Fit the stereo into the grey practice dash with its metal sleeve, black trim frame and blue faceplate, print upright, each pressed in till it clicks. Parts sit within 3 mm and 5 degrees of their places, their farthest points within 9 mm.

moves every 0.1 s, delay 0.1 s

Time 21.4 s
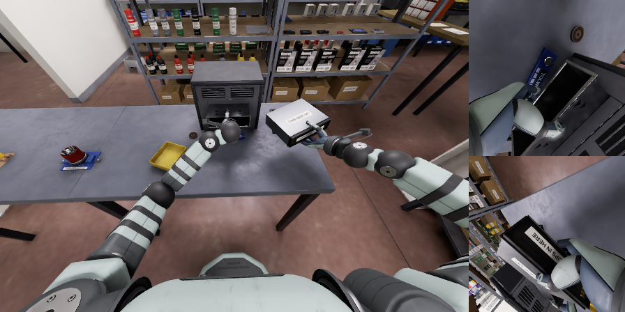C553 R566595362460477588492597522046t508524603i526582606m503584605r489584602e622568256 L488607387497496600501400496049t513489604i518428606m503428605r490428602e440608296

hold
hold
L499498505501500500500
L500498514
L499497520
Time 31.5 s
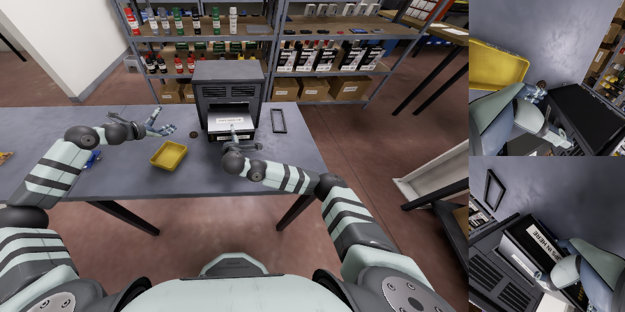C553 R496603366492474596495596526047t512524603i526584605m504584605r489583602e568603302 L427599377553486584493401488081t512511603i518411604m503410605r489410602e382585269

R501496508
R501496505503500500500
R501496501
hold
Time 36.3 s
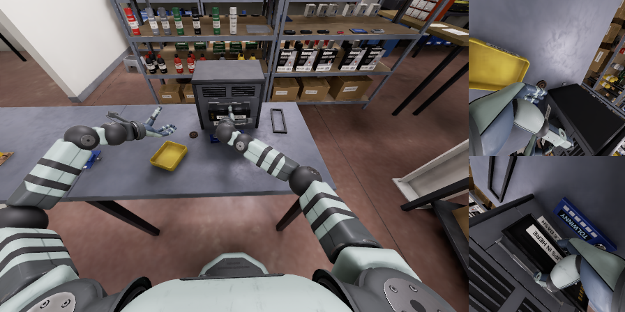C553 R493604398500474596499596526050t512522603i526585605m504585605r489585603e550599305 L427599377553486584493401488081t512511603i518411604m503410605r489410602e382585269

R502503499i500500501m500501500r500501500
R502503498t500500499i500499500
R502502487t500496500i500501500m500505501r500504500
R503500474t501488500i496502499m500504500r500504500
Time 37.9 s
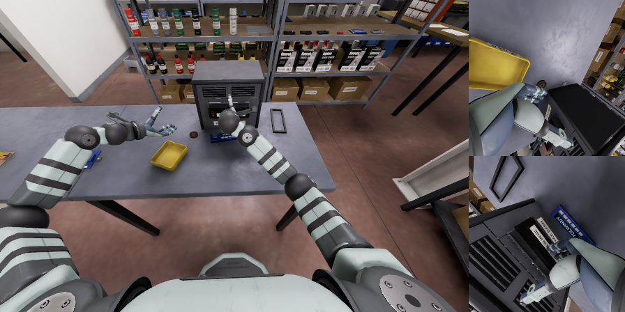C553 R493595394491486599500599514081t512489603i518589604m503591604r490590603e548605304 L427599377553486584493401488081t512511603i518411604m503410605r489410602e382585270

R501499520
R501499516
R501498514
R502499518
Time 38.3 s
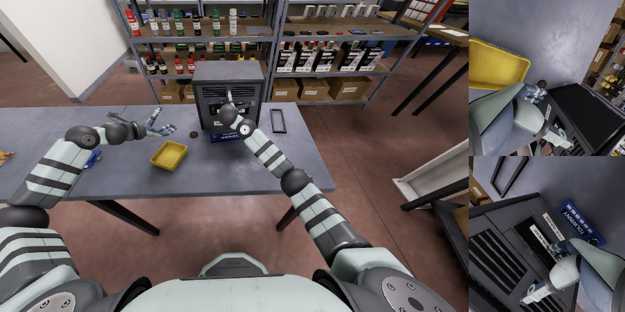C553 R492595401491488599501599513081t512490603i518589604m504591604r490590603e544601306 L427598377553486584493401488081t512511603i518411604m503410605r489410602e382585271

R502501517m499497503
R502502516
Rm499495505
Rm498495505
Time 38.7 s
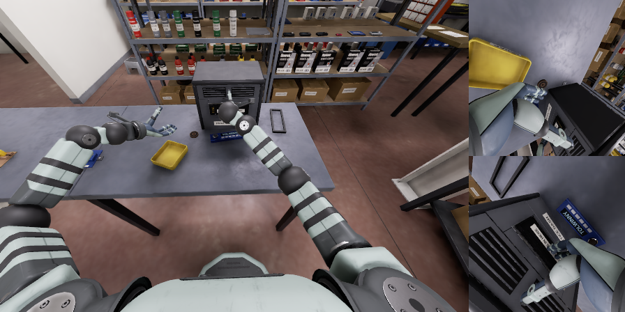C552 R492595404490490599501600510081t512490603i518589604m504592602r490590603e541599308 L427598378553485584493401487081t512511603i518411604m503410605r489410602e383586273

hold
R502501517m498495505
R502501518506501501500m498495506
hold
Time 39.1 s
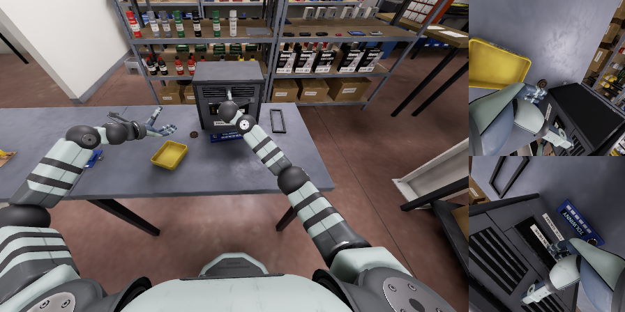C552 R492595404490492599502600509081t512490603i518589604m504592603r490590603e541599309 L427598378553485584493401487081t512511603i518411604m503410605r489410602e382586273

Ri500499500m498494506
Ri500500501m499493505
Rm499492505
R501502518 L502503506
R501500509504501501500m498492504 L507500503
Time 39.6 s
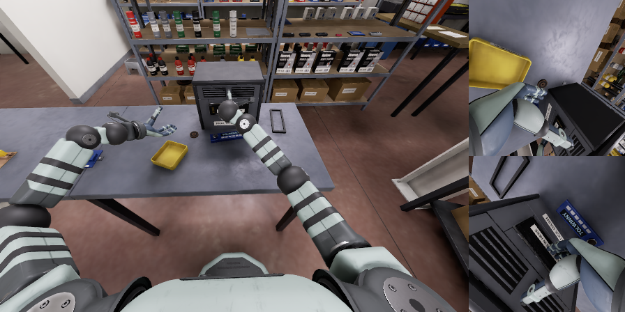C552 R492595404490492599502600508081t512490603i518589604m504592605r490590603e540599309 L427598379553485584493401487081t512511603i518411604m503410605r489410602e383586273

R503498500502499500500m498491504 L515498501500499500500e498494499
R510499494504492500500 L527497504501498501500
R518497490507485500500e529523492 L538496507501497501500
R526497488508484500500m500495500e542512496 L547495507500496501500
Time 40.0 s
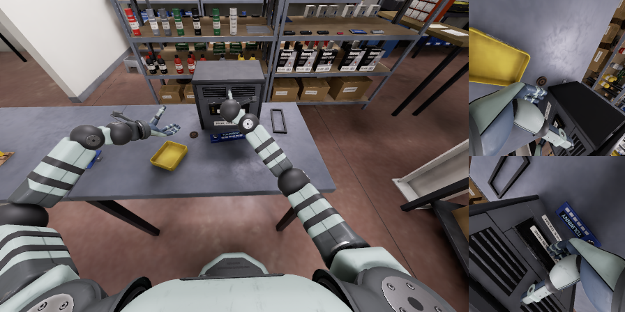C553 R494595400485494599502600506081t512490603i518589604m502588608r490590603e543602304 L433598377552486584493401487081t512511603i518411604m503410605r489410602e384584271

R529499486506487500500m501503497e546501499 L549495507500496501500
R525502488503490499500m501506497e537498498 L549495510501495501500
R518502492502493499500m501506497e525498497 L547497512500495501500
R510501496501496500500e514498499 L545498512500494501500
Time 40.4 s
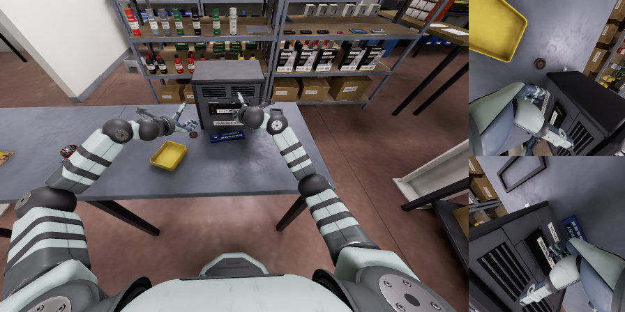C553 R503595395466488593501599514081t512489603i518589604m503586607r490590603e559605303 L452596382547486587495401486081t512511603i518411604m503410605r489410602e392586283

L542498512500494501500
L537498511500494501500
L531497510501493501500
L523498510501493501500
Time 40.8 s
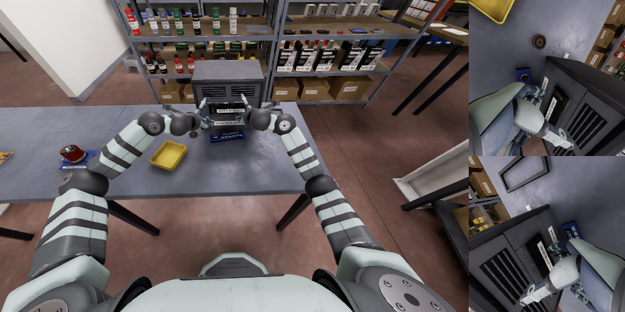C553 R505596394463487592501599514081t512489603i518589604m503590605r490590603e563605302 L470595388539486591498401486081t512511603i518411604m503410605r489410602e406585294

L515498509500493502500
L508499504500495501500
L503499500
hold
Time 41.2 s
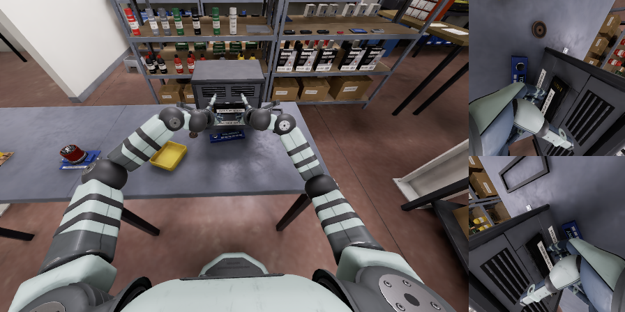C553 R505595394463487592500599514081t512489603i518589604m503590605r490590603e563605302 L477595392530486594501401485081t512511603i518411604m503410605r489410602e415584299

hold
hold
hold
R500500500 L499500500
hold
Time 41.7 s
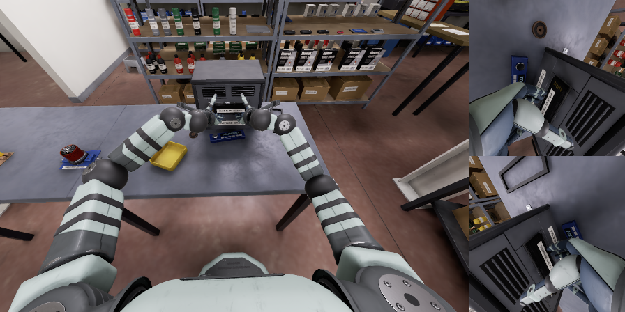C553 R505595394463487592501599514081t512489603i518589604m503590605r490590603e563605302 L477595392530486594501401485081t512511603i518411604m503410605r489410602e416584299

hold
hold
R500499504 L500500505
R499500509e499489505 L500500511
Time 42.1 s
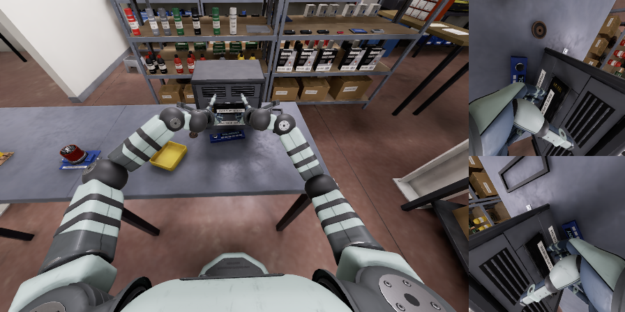C553 R505596395463487592501599514081t512489603i518589604m503590605r490590603e563605302 L477595392530486594501401485081t512511603i518411604m503410605r489410602e415584299

R499500512e499486507 L500500513
R500499512e499486507 L499499512
R500499511e497488506 L499499511
R500498510500500499500e497488505 L500498510
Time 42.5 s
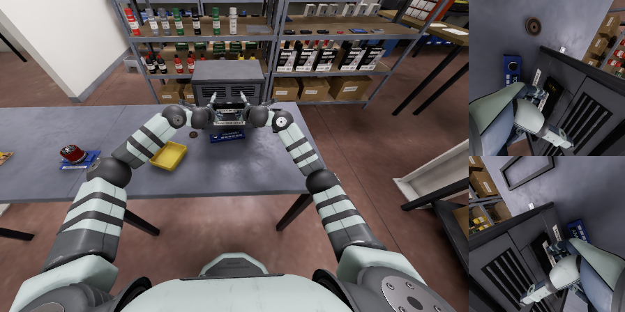C553 R505596400463487592501599514081t512489603i518589604m503590605r490590603e563600304 L476595398530486594501401485081t512511603i518411604m503410605r489410602e418583300

R499500513e497488505 L500500513500500500500
R499502515e499489504 L500501515
R500503515i503495502 L500502515i501504502
Ri503494503m501499501 Li502505502m501501500
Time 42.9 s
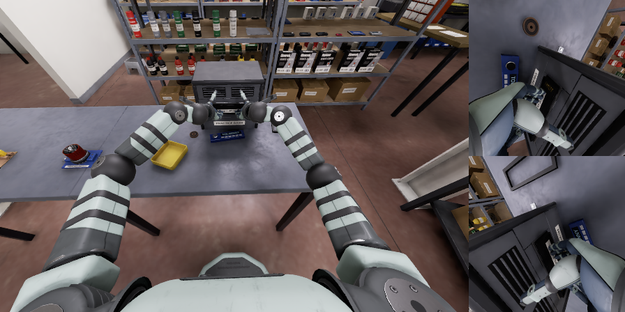C552 R505595404462489592502599513081t512489603i516593602m503590605r490590603e561596310 L476595403531488594502401487081t512511603i517407603m503409605r489410602e421582306

R499504513i503493503 Li502506502
Ri504492503 Li503507503m502502501
Ri504492503m502500501 Li503508503
R499503513m502500501
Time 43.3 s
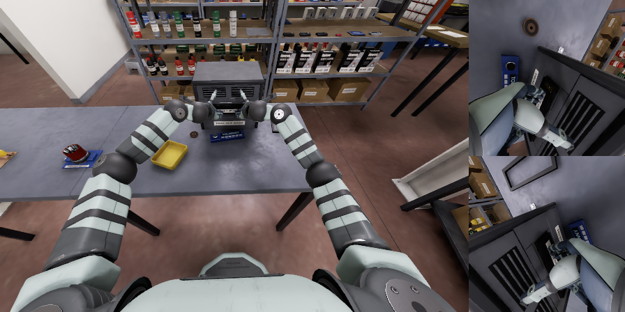C552 R505595405462490592502599511081t512490603i515592603m502589605r490590603e561595311 L476595403531490595502401489081t512511603i516408603m503410605r489410602e422581306

R499503517i505491503 L500503517i503508503
R499503521 L500502521i503509503
Ri505490503
R500504521m502500501 L500503521i504511504
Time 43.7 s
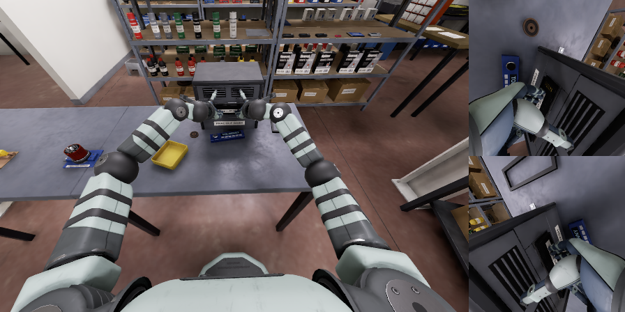C552 R505595407462491592503599510081t512490603i516593603m503590605r490590603e560594313 L476595405531491595502401489081t512511603i516407603m503409605r489410602e423581308

Ri506488504 Li504512504
Ri506487504 Li504513504
R499504519t500501501i504486505m501498501r500499500e505499500 L500503519m502502501
R500502513504500501500t500505501i502487503m501494500r500495500e509496500 L500502513504500499500i505514504
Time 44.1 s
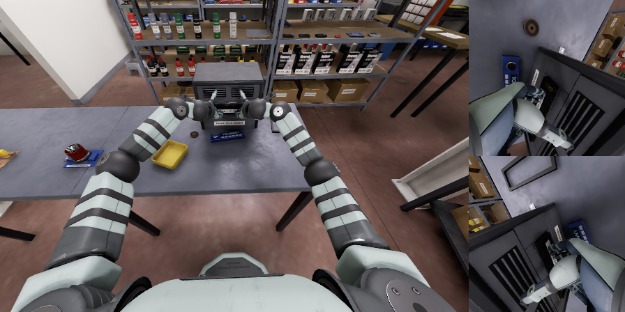C552 R505595407462493592503600509081t512490603i516592603m503589605r490590603e559593313 L476595406531492595502400491081t512511603i516408603m503410605r489410602e424581309

R500500505502500501500t500508501i502489502m500491500r500492500e513496499 L500500504503500500500
R500498493502500501500t500505501i502488502m500495500r500495500e516500497 L500499490502500500500i505514504
R498497482503500500500m500495500r500496500e518502496 L499497475503501499500i504513504m500499500
R494499476502503500500r500496500e511500498 L492494461503502498500i502508502m499499500
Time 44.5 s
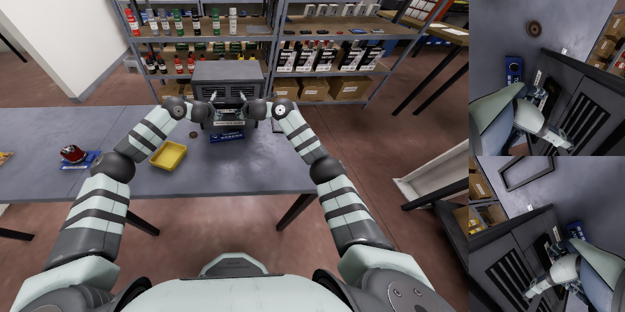C553 R505596400462495592503600507075t512496604i517584604m503582605r490583603e563590307 L476596397531494595502400493081t512511603i521418606m505412606r489410602e421580302

R489504476499506500500m500497500e499498501 L483492452502503498500i498494499
R482511485497509501500t500500499e484494505 L469492459501503498500i497490497e461509477
R477518495495511501500t500502499e472493506 L458495470500502498500i497489497
R479519503494512501500t500502500 L452497479500502499500e459494471
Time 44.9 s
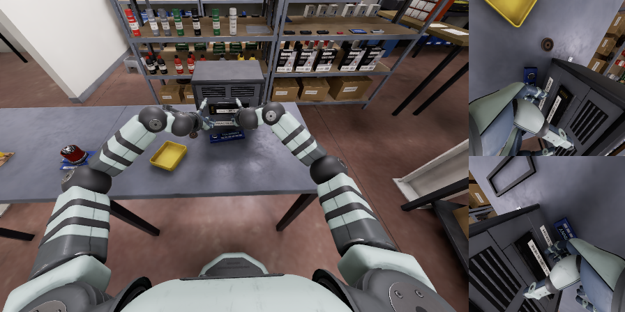C553 R500600394472497596503600504070t513497605i518579605m503579605r490579603e562589309 L467593381534491593499400491081t512511603i519416606m504411606r489410602e406584296

R482516506494510500500t500507501i500495500m500497500 L451496482500502499500i499496499e460489468
R488510509497507500500t500502500i500499500m500499500 L451493482500502499500e464492466
R493505512499505500500t500505500i500498500m500499500 L451493481e468491465
R498502514499502500500t500499499i500502500m500501500 L453494483500501500500e472488465
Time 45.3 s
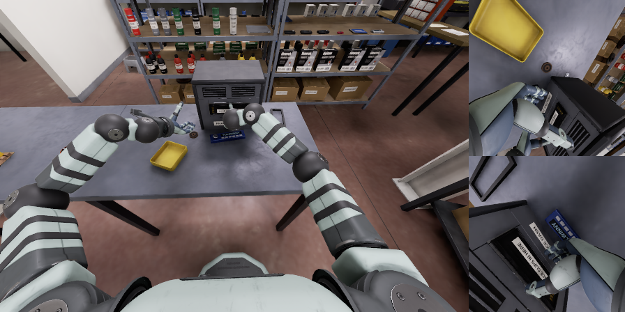C553 R494606398485503599502600497063t513501605i518577605m503577605r490579603e550587310 L446592373537491593498400491081t512511603i517412605m504411606r489410602e390581281

R499500513i500502500 L455494485
R501500507t500497500m500501500 L460495487500501499500
L466496489
R502499499 L472496491
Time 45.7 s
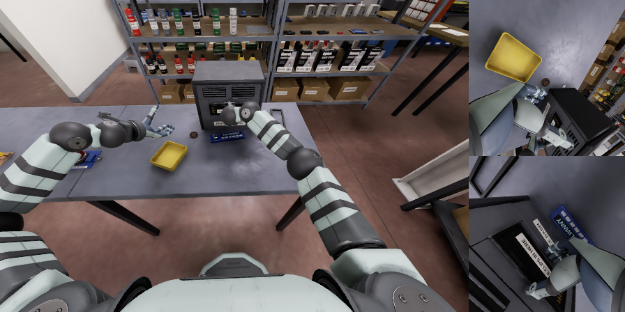C553 R493607402486504599502600496065t513500604i518578606m503578605r490579603e545584310 L428590367538491592496400492081t512511603i517412605m504411606r489410602e379577265

L479497492
L489498495
hold
hold
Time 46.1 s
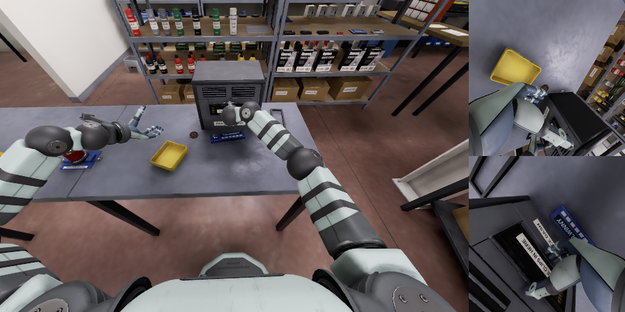C553 R493607403486504599502600496066t513500605i518578606m503578605r490579603e546584310 L420589364538491592496400492081t512511603i517412605m504411606r489410602e376575258

hold
L501499499
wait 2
R502499498
hold
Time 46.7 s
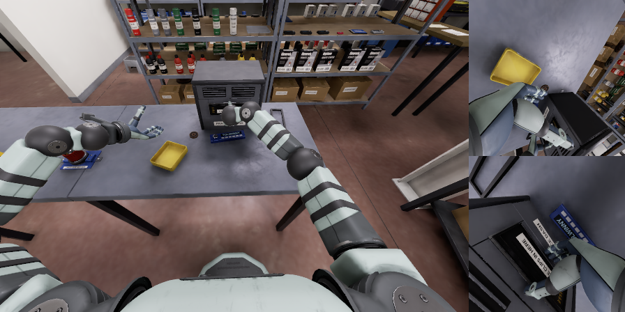C553 R493607402486504599502600496066t513500605i518578606m503578605r490579603e545584310 L420589364538491592497400492081t512511603i517412605m504411606r489410602e376575258

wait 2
Rt500503500i500497500m500496500r500498500
Rt500506500i500494500m500493500r500494500
Rt500509500i500491500m500490500r500491500
Rt500510500i500490500r500490500
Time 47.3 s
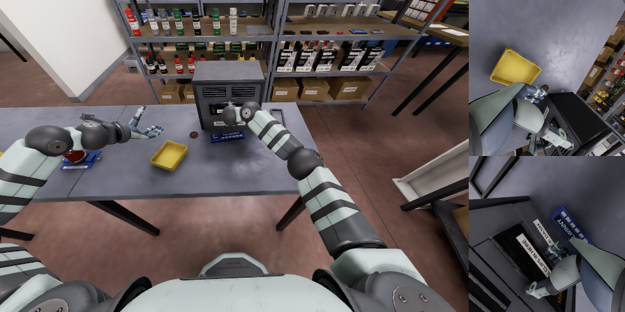C553 R493607402486504599502600496060t513502605i518575606m503575605r490577603e546584310 L420589364538491592497400492081t512511603i517412605m504411606r489410602e376575258

Rt500509500i500496500m500495500r500496500
R501499498t500499500i500501500m500501500r500496500
Rt501512499i500493499m500496499r500495500
Rt502526495i499484498m500491499
Rt503537489i499478495m500488497r500494499
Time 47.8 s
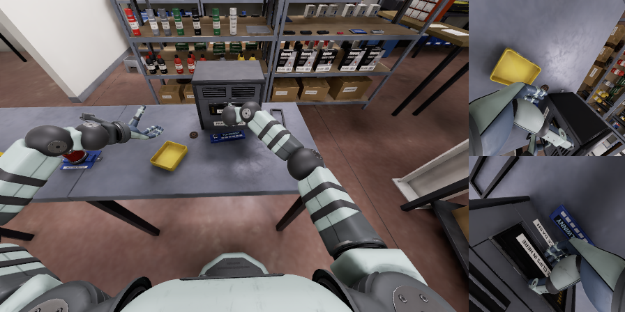C553 R493607402486504599502600496046t513510605i518568605m503569605r490567603e546584310 L420589364538491592497400492081t512511603i517412605m504411606r489410602e376575258

hold
Rt503538488i500476495m501486497r500494499
Rt503536488i500477495
Rt502532490i500480496m500488497r500496500
Rt501526494i500484497m500490498r500497500
Rt501520496i500487498m500492498r500498500
R501499498t500515498i499490499m500494499
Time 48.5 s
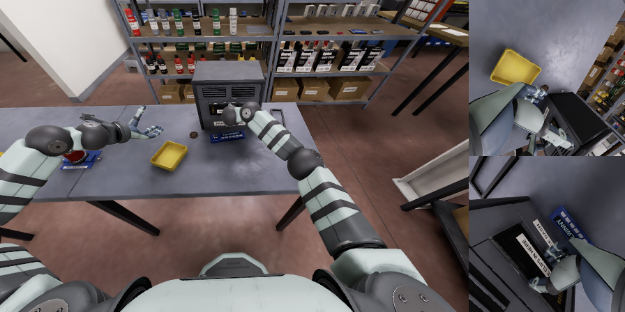C553 R493607402486504599503600496044t513511604i518567605m503568605r489565602e546584310 L420589364538491592497400492081t512511603i517412605m504411606r489410602e376575258

R501499496500501501500t500513498i499492499r500499500
R501499491t500513499
R501499485t500518498i500490499m500493499
R501499480t501526495i500485498m500491498r500498500
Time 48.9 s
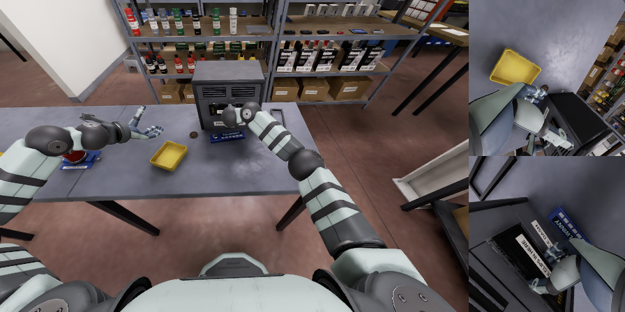C553 R493607400487504599502600496045t513509605i517567605m503568605r489565602e547585310 L420590364538491592496400492081t512511603i517412605m504411606r489410602e376575258

R502499477t502532492i500482497m500489498r500497500
R502499478i499481496m500488497
R502499481
R502499487t502530492i499482496
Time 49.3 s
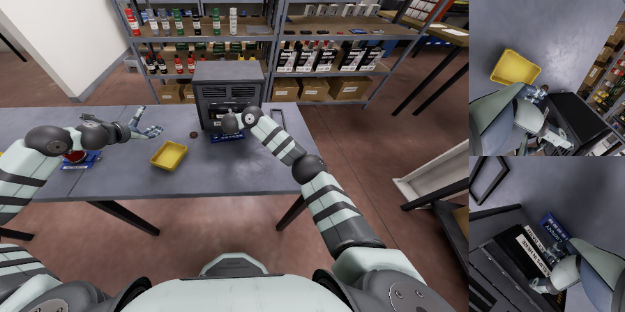C553 R493607392486504599502600496044t512510605i517567605m503568605r489565602e550590309 L420589364538491592497400492081t512511603i517412605m504411606r489410602e376575258

R501499493t502527494i500484497m501489498
R501499497t502524495i500485498m501490498
Rt501522496i500487498m501491498
Rt501519497i500488498m500492498r501498500
Rt500510499i500494499m500496499r500499500
Rt500501500i499500500m500499500r499500500
Rt500499500i500501500m500501500r500501500
hold
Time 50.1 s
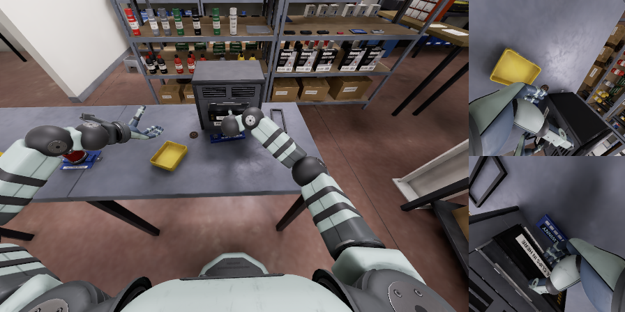C553 R493607390486504599502600496047t512509605i517568605m503568606r489565602e551591309 L420589364538491592497400492081t512511603i517412605m504411606r489410602e376575258

Ri500501500m500501500r500502500
Rt500499500m500501500r500502500
Rt500495500i500505500m500505500r500506500
Rt500493500i500507500m500507500r500510500
Rt500492500i500510500m500509500r500512500
Rt500492500i500510500m500510500r500511500
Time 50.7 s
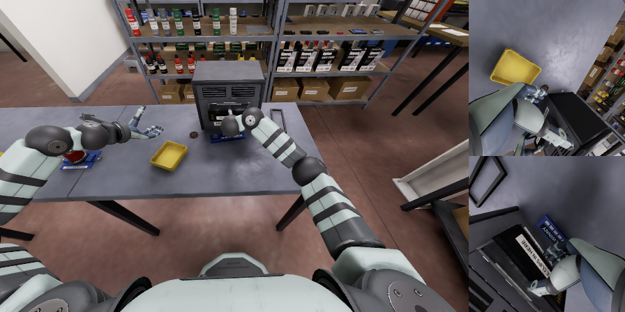C553 R493607390486504599502600496057t512504605i517574606m503574606r489571602e551591309 L420589364538491592497400492081t512511603i517412605m504411606r489410602e376575258

Rt500491499i500510499m500511499r500511500
Rt500491498i500509498m500510499r500510500
Ri500505499
Rt500496499r500504500
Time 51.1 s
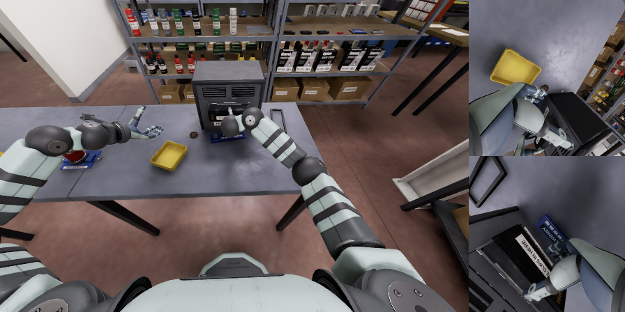C553 R493607390486504599502600496080t512493604i517586605m503587605r489586602e551591309 L420589364538491592497400492081t512511603i517412605m504411606r489410602e376575258

hold
hold
hold
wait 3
R501499497503501501500
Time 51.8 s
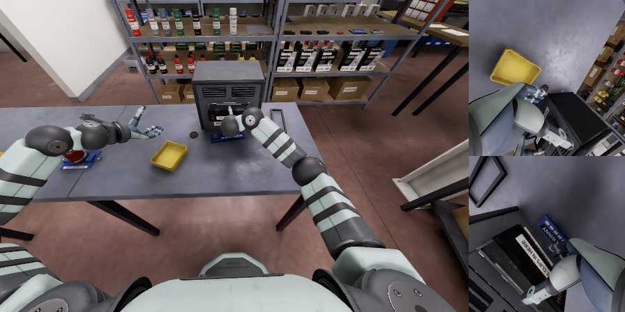C553 R493607390486504599502600496081t512489603i517589604m503590605r489590602e551591309 L420589364538491592497400492081t512511603i517412605m504411606r489410602e376575258

R501499495506502501500
R501500494510503501500
R501499496513504501500
R500500500515505501500
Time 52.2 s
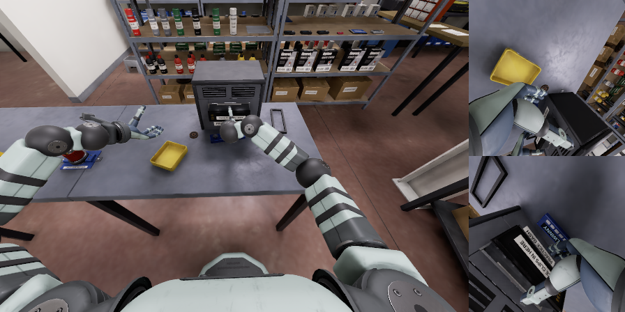C553 R493607388490493599501600507081t512489603i517589604m503590605r489590602e554593309 L420589364538491592497400492081t512511603i517412605m504411606r489410602e376575258

R500501504515505501500
R500500510513504501500
R501498517509503501500
R501495519505501501500
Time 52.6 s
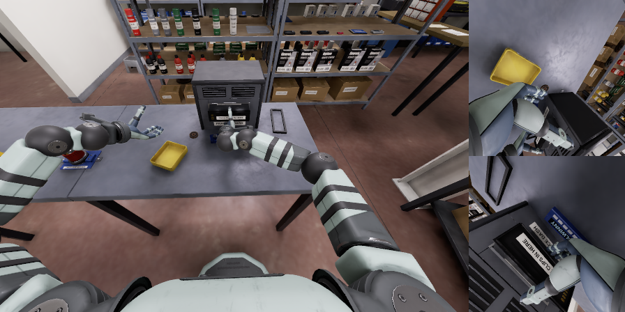C553 R493607392497473596500596527081t512489603i517589604m503590605r489590602e556588310 L420589364538491592497400492081t512511603i517412605m504411606r489410602e376575258

R501493517
R501494511
hold
hold
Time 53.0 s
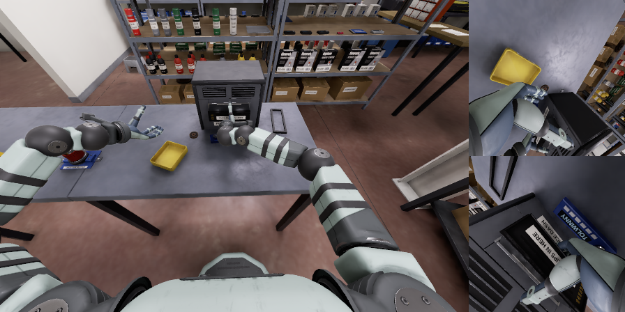C553 R493605398497471596500596529081t512489603i517589604m503590605r489590602e553584310 L420589364538491592497400492081t512511603i517412605m504411606r489410602e376575258

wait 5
Rt501504501m500498500r500498500
Rt500520502m500486501r500492501
Rt500530502m500484501r500484503
Rt499534500m499489502r498484502
